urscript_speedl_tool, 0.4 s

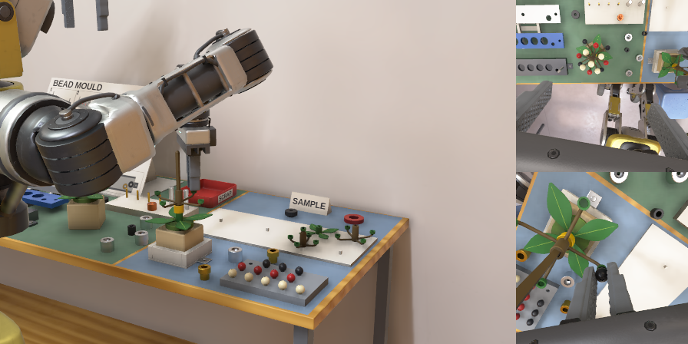R -129 392 1279, 0 100 0, -28 0 96, 14. L -358 85 1405, 0 100 0, 74 0 -67, 110. Base. Camera 527, 0 28 96, 100 0 0

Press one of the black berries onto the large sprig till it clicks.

speedl(in_tool([0.000, 0.000, 0.000, 0.00, 0.00, 0.00]), a=5) # right
rq_move(238) # right
speedl(in_tool([0.000, 0.000, 0.000, 0.00, 0.00, 0.00]), a=5) # left
rq_move(0) # left
set_base([0.000, 0.000, 0.000])
